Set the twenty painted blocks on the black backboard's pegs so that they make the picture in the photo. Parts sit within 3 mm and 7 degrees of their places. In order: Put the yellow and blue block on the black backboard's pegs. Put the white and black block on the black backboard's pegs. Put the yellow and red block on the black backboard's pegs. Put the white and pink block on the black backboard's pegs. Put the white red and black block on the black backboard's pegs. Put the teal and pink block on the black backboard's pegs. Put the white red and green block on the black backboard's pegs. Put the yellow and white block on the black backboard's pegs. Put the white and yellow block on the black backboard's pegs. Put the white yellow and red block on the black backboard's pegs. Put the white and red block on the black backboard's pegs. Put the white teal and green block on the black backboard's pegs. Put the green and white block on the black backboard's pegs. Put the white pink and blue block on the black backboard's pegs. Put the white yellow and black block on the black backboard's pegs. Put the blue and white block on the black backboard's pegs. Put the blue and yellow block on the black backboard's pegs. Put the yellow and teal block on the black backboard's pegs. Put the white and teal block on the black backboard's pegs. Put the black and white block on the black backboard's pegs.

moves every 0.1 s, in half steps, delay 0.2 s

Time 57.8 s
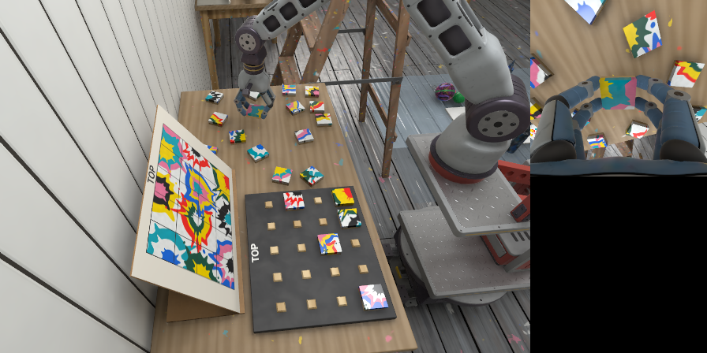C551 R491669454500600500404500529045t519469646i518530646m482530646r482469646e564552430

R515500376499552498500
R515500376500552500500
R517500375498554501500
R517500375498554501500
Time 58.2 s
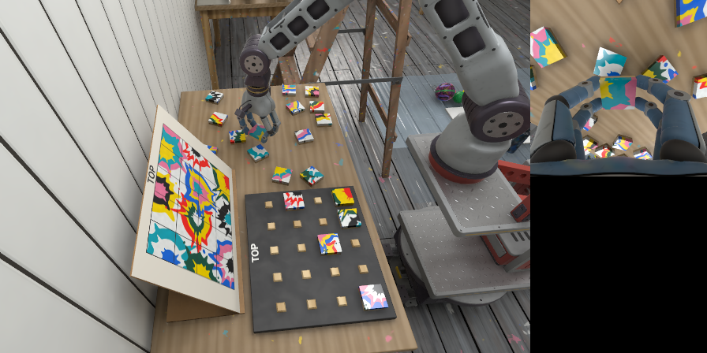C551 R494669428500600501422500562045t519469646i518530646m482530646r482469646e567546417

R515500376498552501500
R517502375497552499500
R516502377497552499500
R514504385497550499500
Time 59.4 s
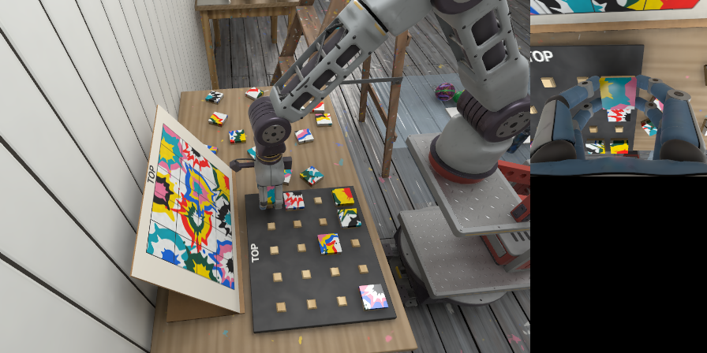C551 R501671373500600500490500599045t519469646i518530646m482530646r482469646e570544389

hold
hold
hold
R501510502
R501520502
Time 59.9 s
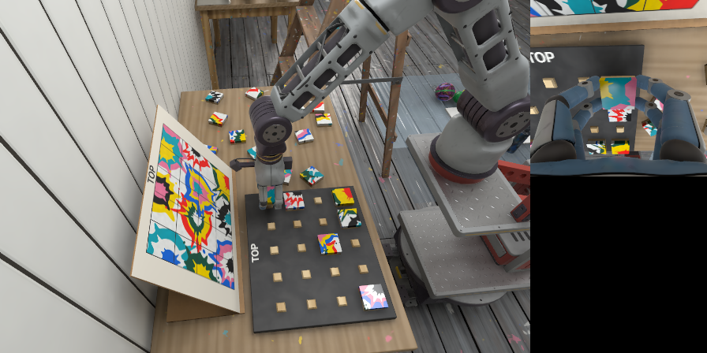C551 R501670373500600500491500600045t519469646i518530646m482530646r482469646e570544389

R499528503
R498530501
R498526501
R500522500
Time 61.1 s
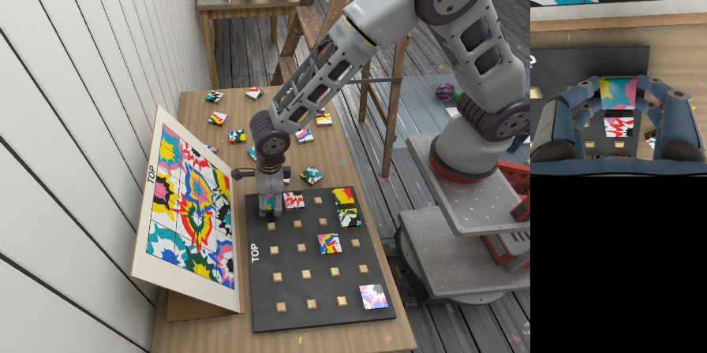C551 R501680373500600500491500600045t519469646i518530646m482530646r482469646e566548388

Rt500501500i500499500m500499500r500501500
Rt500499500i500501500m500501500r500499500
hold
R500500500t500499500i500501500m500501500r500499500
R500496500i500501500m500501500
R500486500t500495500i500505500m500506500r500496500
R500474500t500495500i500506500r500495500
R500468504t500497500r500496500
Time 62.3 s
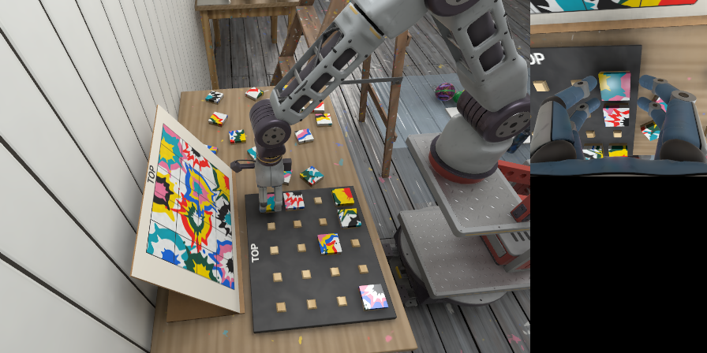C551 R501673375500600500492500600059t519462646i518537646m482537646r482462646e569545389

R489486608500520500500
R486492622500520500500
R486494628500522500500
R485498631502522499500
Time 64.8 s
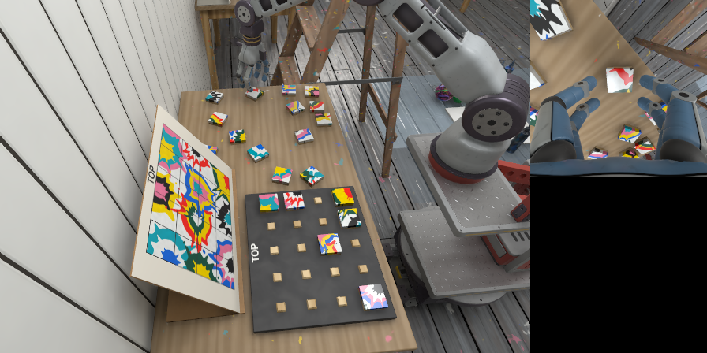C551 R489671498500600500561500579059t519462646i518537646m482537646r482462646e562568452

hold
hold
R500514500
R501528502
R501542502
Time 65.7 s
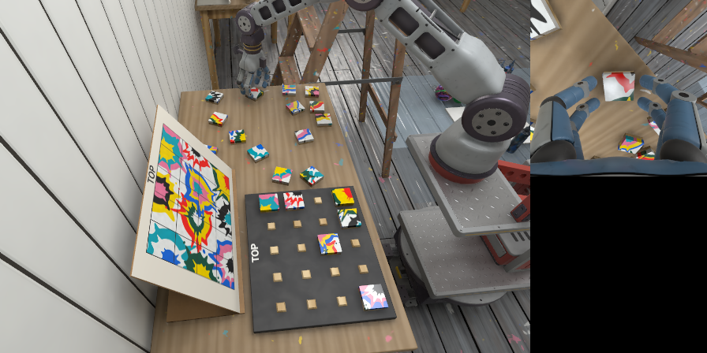C551 R489679499500600500562500578059t519462646i518537646m482537646r482462646e560572453

R500508500
hold
R500502500
hold
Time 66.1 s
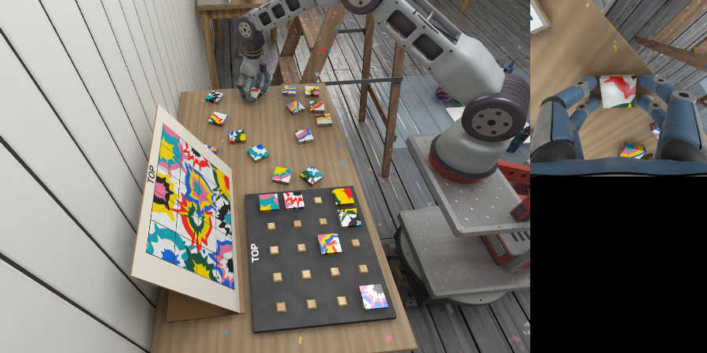C551 R489683499500600500563500578059t519462646i518537646m482537646r482462646e559574454

hold
Rt500502500i500498500m500499500r500502500
R500502500t500505500i500495500m500495500r500505500
Rt500508500i500492500m500492500r500508500
Rt500510500i500490500m500489500r500510500
R500490500t500510500i500490500m500490500r500511500
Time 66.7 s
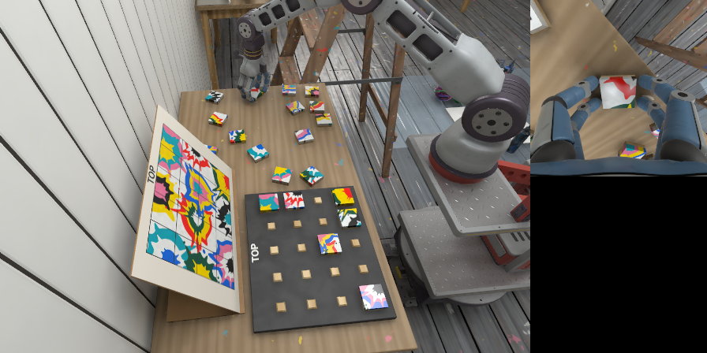C551 R489683499500600500563500578053t519466647i518535646m482534646r482465646e559574454

R501476497t500503499i500495499m500496499r500504499
R502460495t500506498i500489497m500490498r500509498
R505452485500498500500t500509497i500484495m500485496r500514496
R514454464500494500500t500510497i500485496
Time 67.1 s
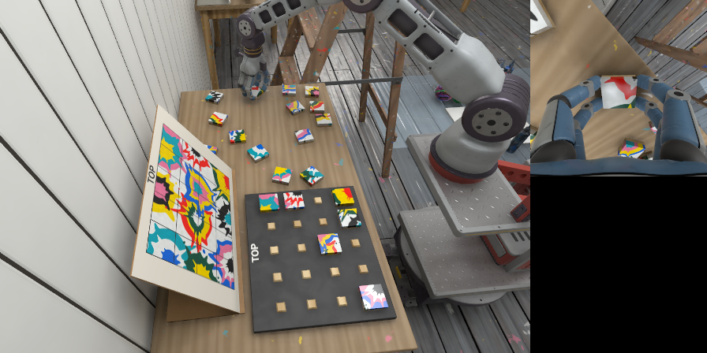C551 R489680499500600500563500578046t519469647i518531647m482531647r482469647e559573454

R522458442500488500500
R533468416500484500500i500486497m500487497
R540478396500482500500
R545486381500478500500
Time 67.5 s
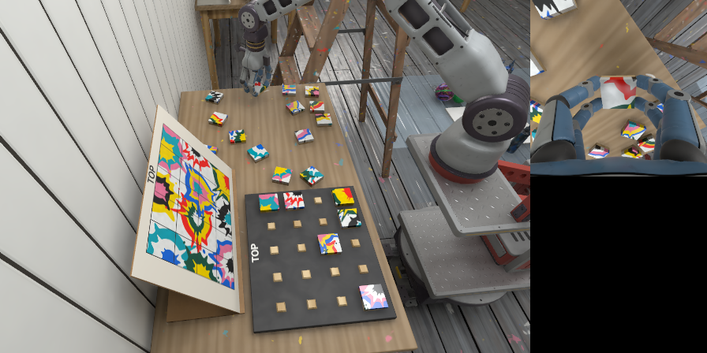C551 R492671490500600500558500582045t519469646i518530646m482530646r482469647e563564449

R547492376499476498500
R550496370497478499500
R550500370497478499500
R550500370500476500500
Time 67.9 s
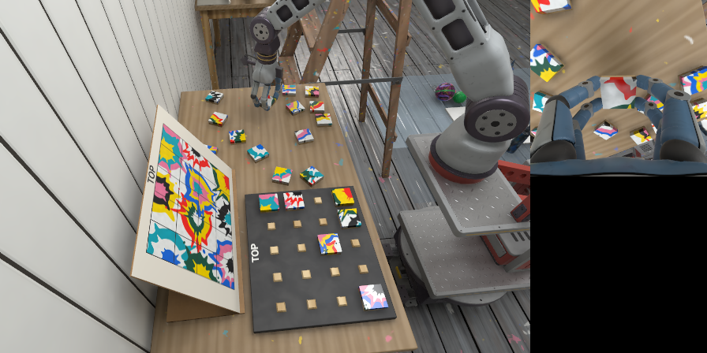C551 R501669466500600501545499589045t519469646i518530646m482530646r482469647e570549436

R548502373500476500500
R548500373499478498500
R548500373497478499500
R550500370497476499500
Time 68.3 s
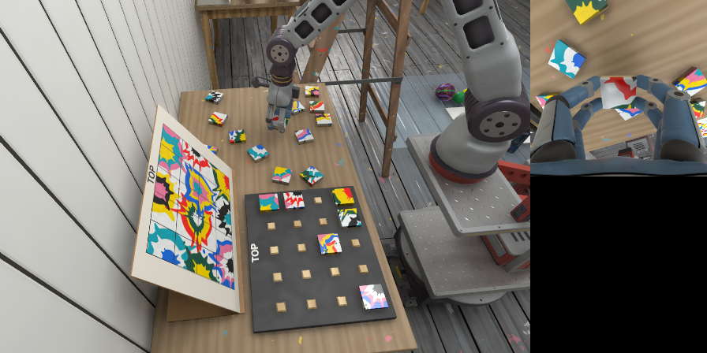C551 R511669439499600501530499596045t519469646i518530646m482530646r482469647e576540422

R550500372497476499500
R550502370499478498500
R548500373500478500500
R547502376498478501500
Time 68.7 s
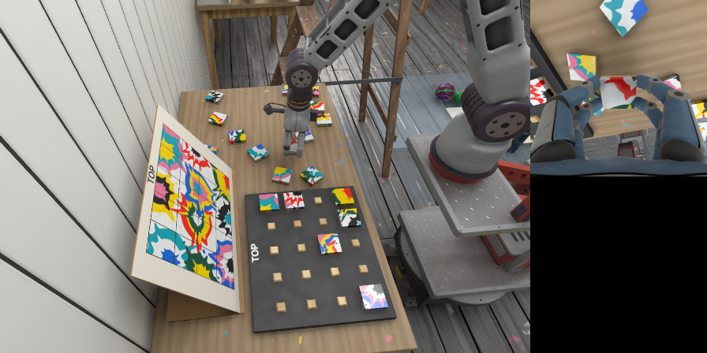C551 R521669413500600500513500599045t519469646i518530646m482530646r482469647e582534410

R546504383498478501500
R538506396497482499500
R532504414499484498500
R524504441499490498500
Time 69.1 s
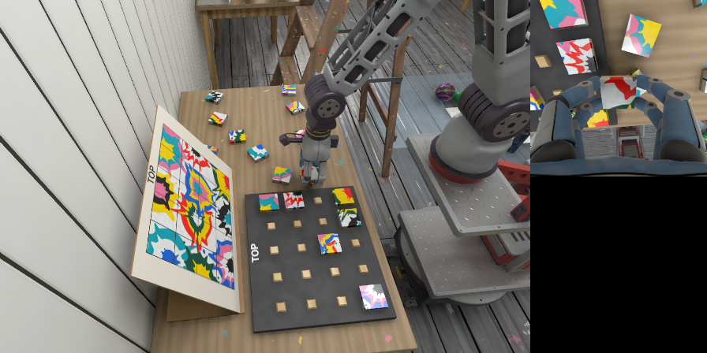C551 R531669388499600501498499600045t519469646i518530646m482530646r482469647e588531398

R515504462498492501500
R506502483
R501500493
hold
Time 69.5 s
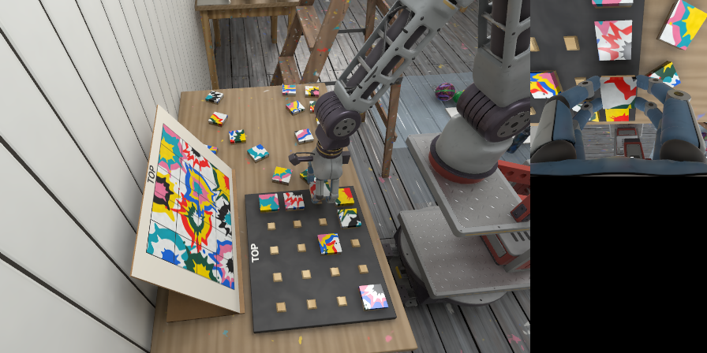C551 R535670377500600500490500600045t519469646i518530646m482530646r482469647e590531391

hold
hold
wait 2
R499508498
R497518499
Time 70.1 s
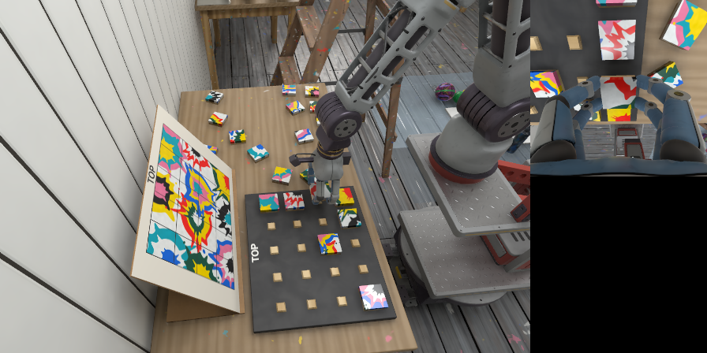C551 R535670376500600500490500600045t519469646i518530646m482530646r482469647e590531391

R498528501
R498528501500498500500
R498526501
R498520501
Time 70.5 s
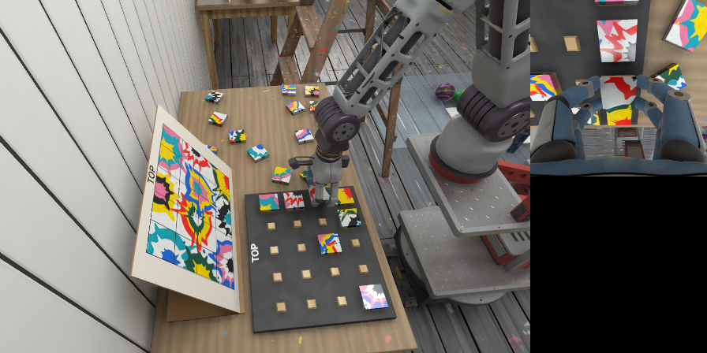C551 R535673376500600500490500600045t519469646i518530646m482530646r482469647e587532390

R500514500
R500510500
R500508500
R500506500
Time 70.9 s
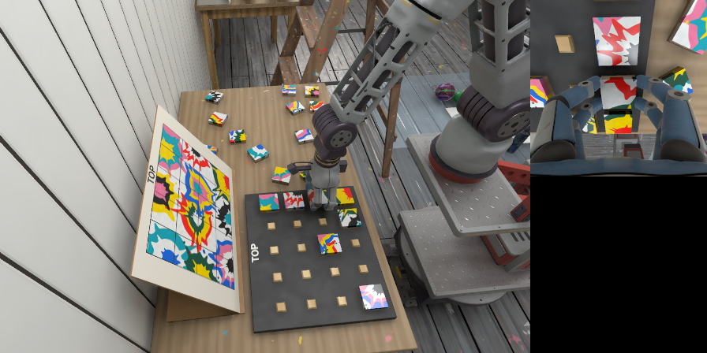C551 R535678376500600500490500599045t519469646i518530646m482530646r482469647e584534390

hold
hold
hold
R500502500t500505499i500493498m500493498r500507498
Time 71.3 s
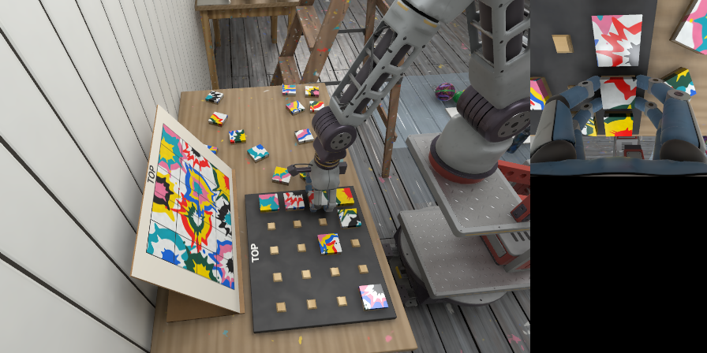C551 R535679376500600500490500599045t519469646i518530646m482530646r482469646e583535389

Rt500499500i500499500m500499500r500501500
Ri500501500m500501500r500499500
R500500500
R500498500t500499500i500501500m500501500r500499500
R500496500i500501500m500501500
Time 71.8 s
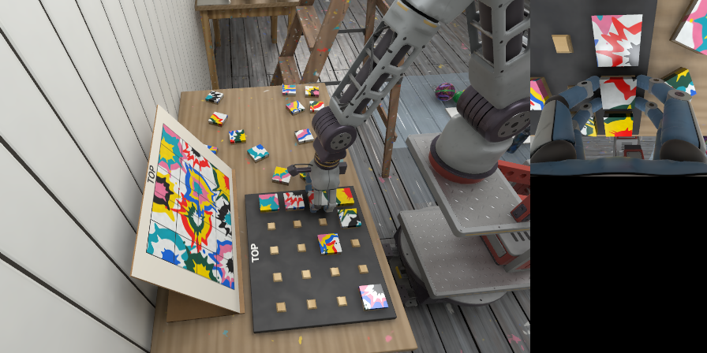C551 R535679376500600500490500599048t519468646i518532646m482532646r482467647e583535389

R500486500t500495500i500505500m500505500r500495500
R501476502t500495500i500506500m500506500
R500468506
R497470514i500502500
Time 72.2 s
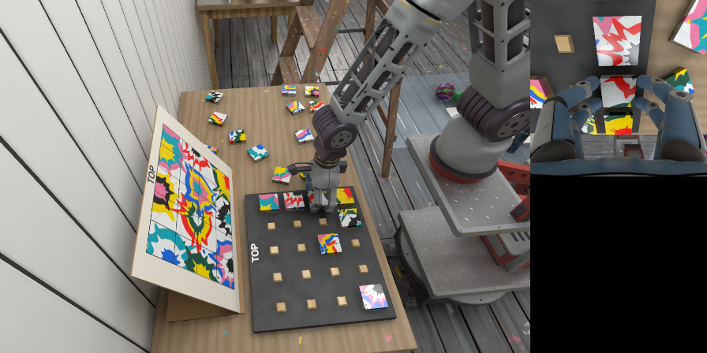C551 R535677376500600500490500599054t519464646i518535647m482535646r482465647e584534389

R495472536501496497500
R494476561502492499500
R492480589500490500500
R490486610500488500500
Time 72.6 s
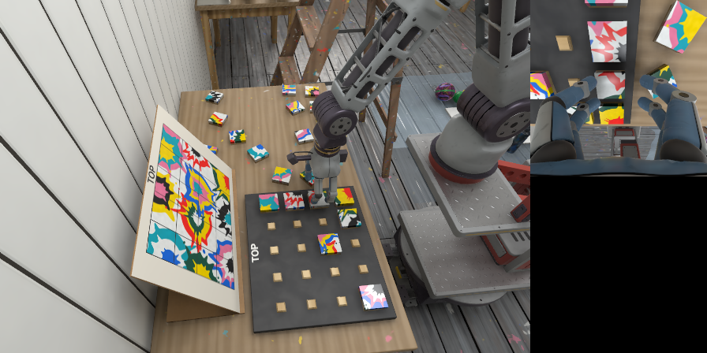C551 R534671382500600500488500599060t519462646i518538646m482538646r482462647e588531392

R488494626500486500500
R486496633502484499500
R486498637502484499500
R486500637503484501500
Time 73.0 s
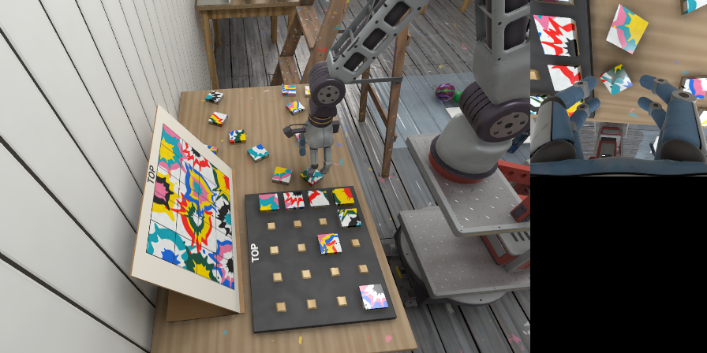C551 R532669404500600499479501598060t519462646i518538646m482538646r482462647e590530403

R488500636503486501500
R487500634502486499500
R488500636502484499500
R488502636503484501500
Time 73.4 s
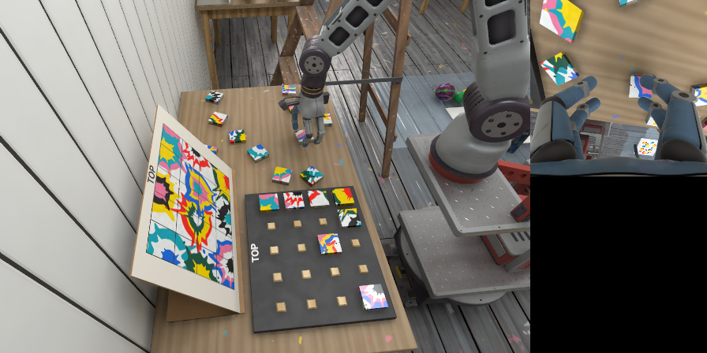C551 R530669432500600499469501595060t519462646i518538646m482538646r482462647e588531416

R488504632503486501500
R488506626502486499500
R488508610502488499500
R491510590502490499500
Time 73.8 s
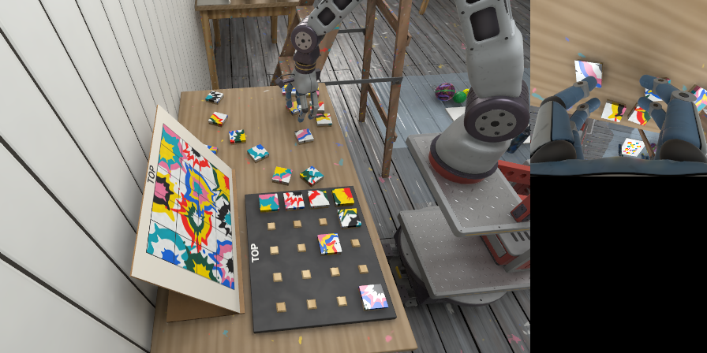C551 R527669459500600499459501591060t519462646i518538646m482538646r482462647e586536429

R493510563503492501500
R497506540
R498502518
R499502507
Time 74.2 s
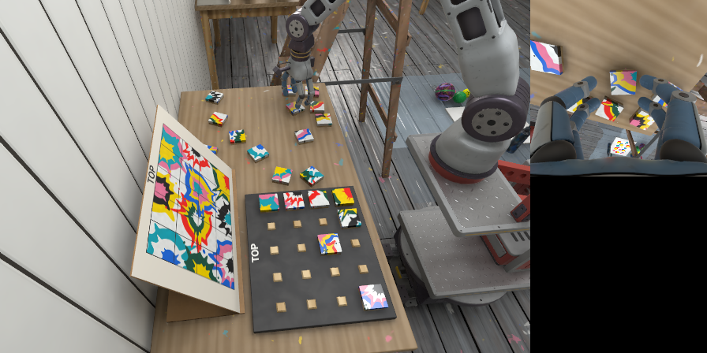C551 R526671476500600500452500588060t519462646i518538646m482538646r482462647e583541439

hold
R500500500
hold
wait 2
R500514500
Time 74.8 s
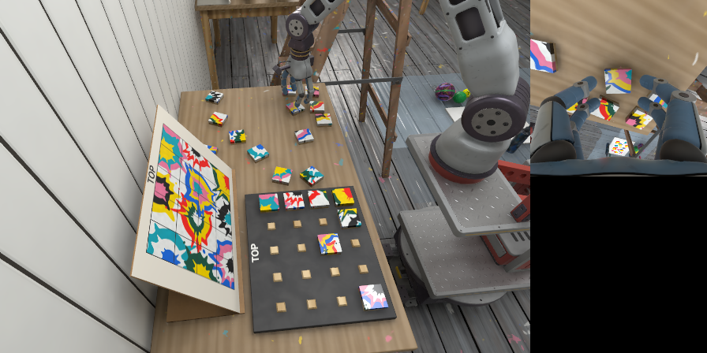C551 R525671478500600500452500588060t519462646i518538646m482538646r482462647e582542440

R502528499
R502542499
R502542499
R500540500
R500530500
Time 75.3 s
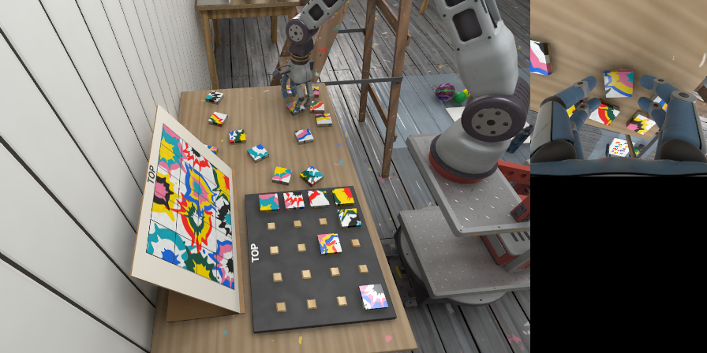C551 R526676478500600500452500588060t519462646i518538646m482538646r482462647e580544442

R500518500
R502510499
hold
hold
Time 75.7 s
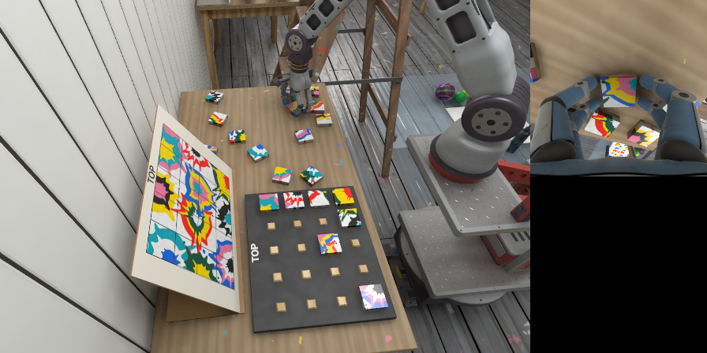C551 R526682478500600500452500588060t519462646i518538646m482538646r482462647e577547444

hold
Rt500503500i500497500m500497500r500503500
R498502501t500507500i500493500m500493500r500507500
R498504501t500510500i500490500m500490500r500510500
R500502500t500511500i500489500m500489500r500511500
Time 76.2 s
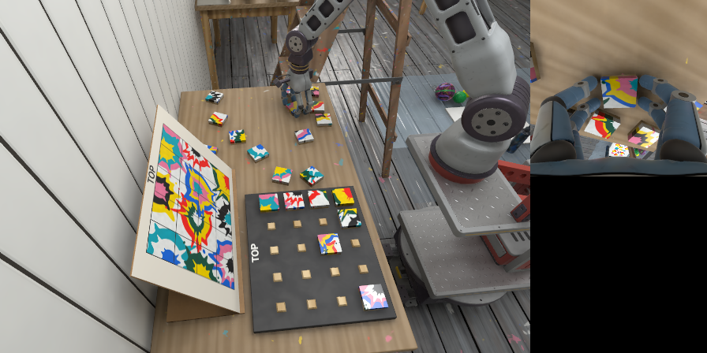C551 R526683478500600500452500588057t519464646i518536647m482537646r482464647e577547444

R502488499t500501500i500497500m500498500r500502500
R502476499t500504498i500492498m500492498r500507498
R500462496500498500500t500509497i500485496m500486496r500513496
R501454487499496498500t500510497m500486496r500515496
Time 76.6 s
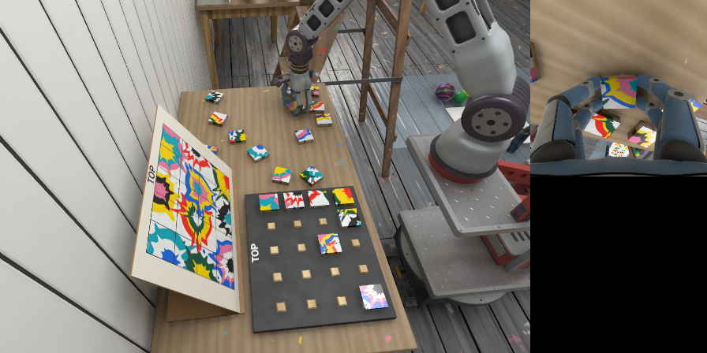C551 R526682478500600500452500588047t519469647i518532647m482532647r482469647e577547444

R502452467499490498500
R506460444500484500500m500487497
R508470417500476500500
R511478399500472500500
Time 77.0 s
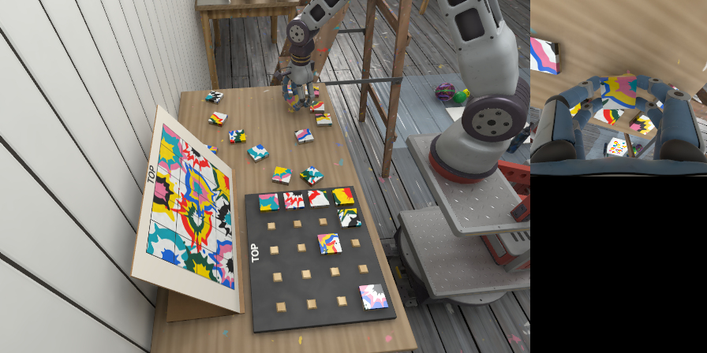C551 R526673473500600500448500586045t519470646i518531646m482531646r482470646e581542440

R510486384500468500500
R512492379500466500500
R512498374499464498500
R513500376499464498500
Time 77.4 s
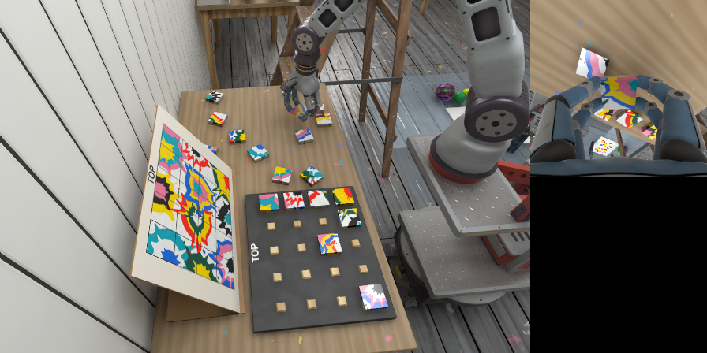C551 R528669452500600501432499573045t519470646i518531646m482531646r482470646e586535428

R511500377497464499500
R511500377498466501500
R511500375498466501500
R512500374498466501500
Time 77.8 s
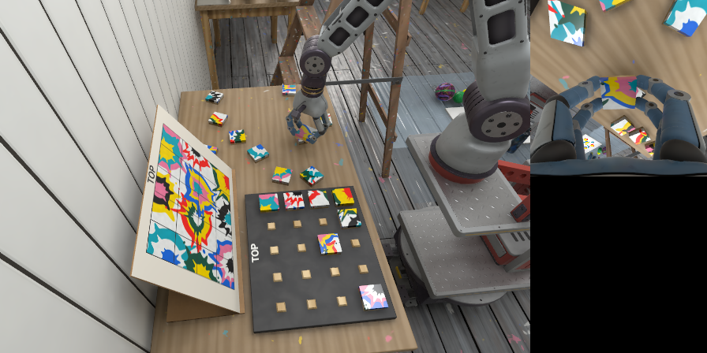C551 R531669427500600501415500553045t519470646i518531646m482531646r482470646e588531416

R511500377497464499500
R511500377497464499500
R511500375498464501500
R512500374498466501500
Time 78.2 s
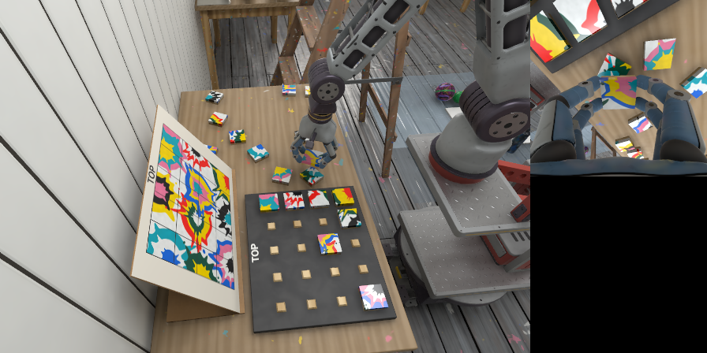C551 R533669401500600501405500531045t519470646i518531646m482531646r482470646e590530404

R512502379499466498500
R511504386499468498500
R509506399498472501500
R508506417498476501500
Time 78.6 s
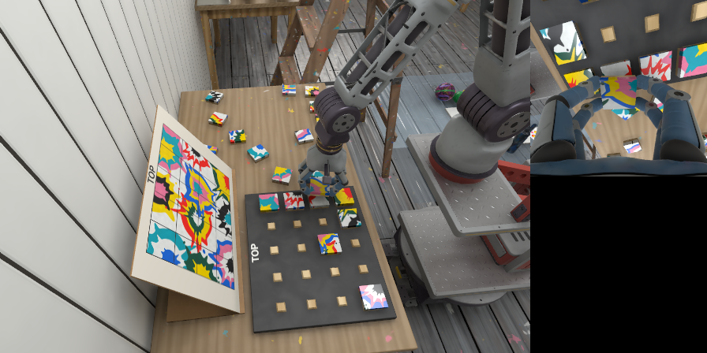C551 R535669376501600501400500507045t519470646i518531646m482531646r482470646e591530392

R505504442497484499500
R502502462497490499500
R502502482
hold
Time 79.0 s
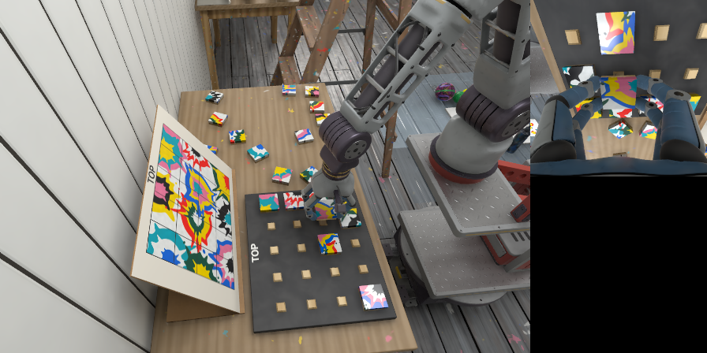C551 R537670361500600500400500492045t519470646i518531646m482531646r482470646e590532384

hold
hold
hold
hold
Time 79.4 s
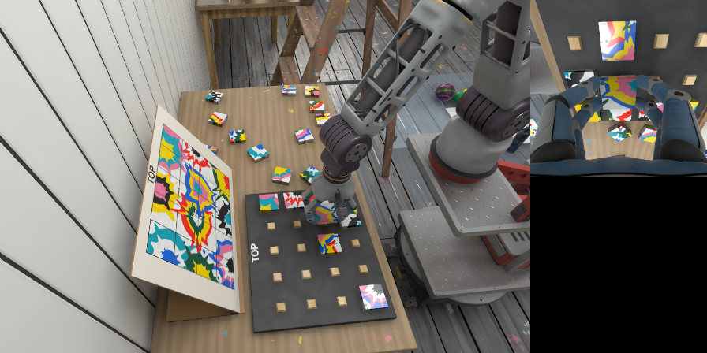C551 R537670359500600500400500491045t519470646i518531646m482531646r482470646e590532383

hold
R500508500
R500520500
R498530501
R498532501
R500528500
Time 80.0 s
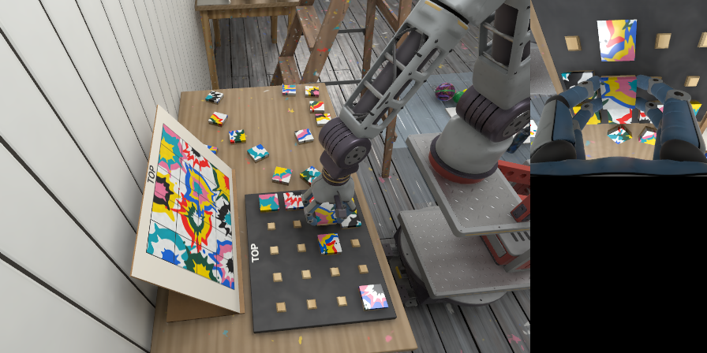C551 R537673359500600500400500491045t519470646i518531646m482531646r482470646e589533382

R500522500
R500514500501500502500
R500510500
R502508499
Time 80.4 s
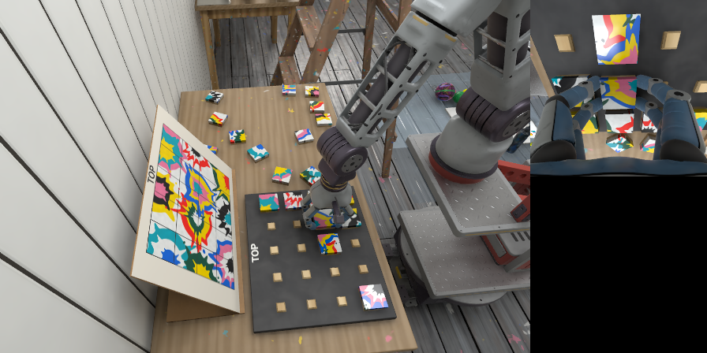C551 R537678359500600500400500491045t519470646i518531646m482531646r482470646e585536381

R501508502
R501506502
hold
hold
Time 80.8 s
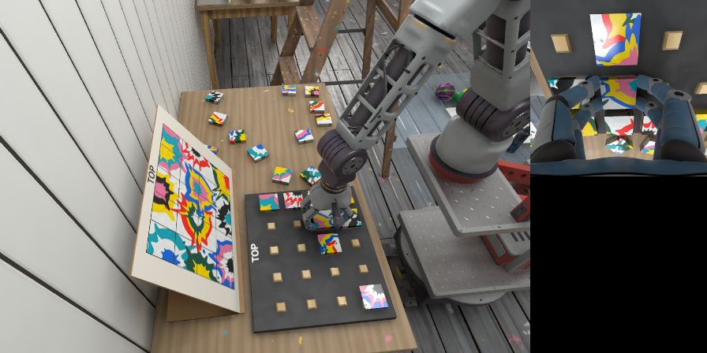C551 R537679359500600500400500491045t519470646i518531646m482531646r482470646e584536380

hold
R501508502t500504500i500493499m500493499r500507499
Rt499500500i500499500m500499500r500501500
Rt500499500i500501500m500501500r500499500
R503506501
R503504501t500499500i500501500m500501500r500498500
R501500502t500499500i500501500
